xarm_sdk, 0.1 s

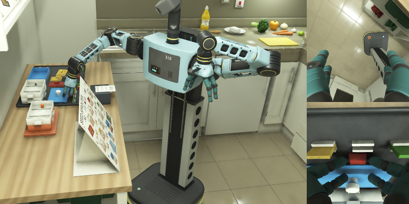R 330 -546 8, 23 -21 -95, 67 74 0, 37, tips 19 -26 110, 19 27 111, -19 27 111, -19 -27 111. L 260 309 325, 0 0 -100, -8 -100 0, 112, tips 19 66 131, 19 -66 131, -19 -66 131, -19 66 131. Base. Camera 1303 895 927, -68 -54 -49, -64 77 4
right.set_servo_cartesian([330.0, -546.4, 7.6, -179.9, 18.4, 137.8])
right.set_gripper_position(279)
right.move_thumb(18.6, -26.2, 110.4)
right.move_index(18.6, 26.6, 110.9)
right.move_middle(-18.6, 26.5, 110.8)
right.move_ring(-18.6, -26.6, 110.9)
left.set_servo_cartesian([259.9, 309.1, 324.9, -179.9, 0.2, -4.6])
left.set_gripper_position(850)
left.move_thumb(18.6, 66.1, 131.0)
left.move_index(18.6, -66.1, 131.0)
left.move_middle(-18.6, -66.1, 131.0)
left.move_ring(-18.6, 66.1, 131.0)
base.move(0.0, 0.0, 0.0)

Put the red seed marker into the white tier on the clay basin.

right.set_servo_cartesian([330.0, -545.9, 5.0, -179.9, 18.4, 137.8])
right.set_gripper_position(277)
right.move_thumb(18.5, -26.9, 110.4)
right.move_index(18.6, 26.9, 110.8)
right.move_middle(-18.6, 26.9, 110.7)
right.move_ring(-18.6, -27.0, 110.8)
left.set_servo_cartesian([260.0, 309.1, 324.9, -180.0, 0.2, -4.6])
base.move(-0.1, -0.1, 0.0)
